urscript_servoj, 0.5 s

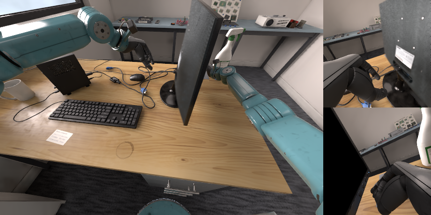R joints 78 25 -36 34 100 -30 14, 835 -267 82, 43 82 -37, 89 -46 0, 0, tips 21 44 80, 17 48 124, 6 43 75. L joints 116 24 -90 78 90 -48 55, 671 -8 212, -9 -51 -85, -97 22 -3, 15, tips 15 -26 125, 15 -68 125, 6 -43 74. Torso joints 143. Base. Camera 223 -8 440, 65 -7 -76, -10 -99 0
servoj([1.3564, 0.4346, -0.6285, 0.6003, 1.7532, -0.5214, 0.2502]) # right
rq_move(255) # right
set_thumb([0.021, 0.044, 0.080]) # right
set_index([0.017, 0.048, 0.124]) # right
set_middle([0.006, 0.043, 0.075]) # right
servoj([2.0325, 0.4199, -1.5701, 1.3687, 1.5655, -0.8307, 0.9574]) # left
rq_move(215) # left
set_thumb([0.015, -0.026, 0.125]) # left
set_index([0.015, -0.068, 0.125]) # left
set_middle([0.006, -0.043, 0.074]) # left
set_torso([0.143])
set_base([0.000, 0.000, 0.0000])

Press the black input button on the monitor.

servoj([1.2227, 0.7128, -0.7285, 1.0733, 1.5954, -0.4690, 0.6823]) # right
set_thumb([0.021, 0.044, 0.081]) # right
set_index([0.017, 0.048, 0.125]) # right
